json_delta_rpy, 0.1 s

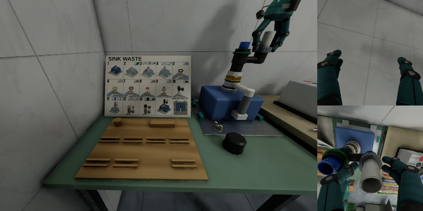R 422 -631 286, 0 0 -100, -29 -96 0, 55, tips 0 -37 145, 12 36 146, -12 35 146. L 357 34 901, 91 40 -10, 0 -22 -97, 126, tips 0 75 145, 12 -74 147, -12 -74 147. Base. Head -27 29. Camera 186 -42 284, 78 -40 -48, -46 -89 0

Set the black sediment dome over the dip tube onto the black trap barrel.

{"right": {"grip": 0.48}}
